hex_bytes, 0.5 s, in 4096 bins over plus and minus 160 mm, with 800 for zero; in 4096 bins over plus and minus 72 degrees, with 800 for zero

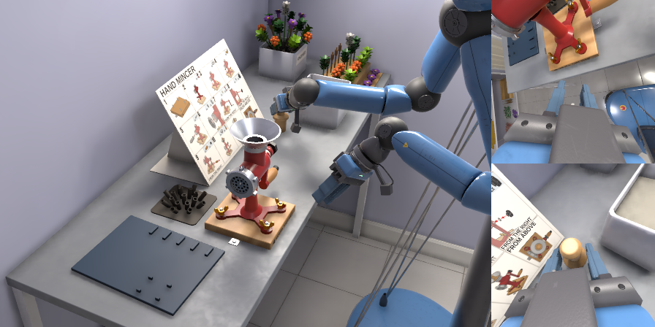R 127 820 1549, -23 64 73, 95 0 31, 48. L 199 794 1052, -62 79 -3, 64 52 57, 32. Base. Camera 901, 1 55 83, 100 -1 0

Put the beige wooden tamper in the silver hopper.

7FD7FF802800800800FDD800800800800800800A93800800800
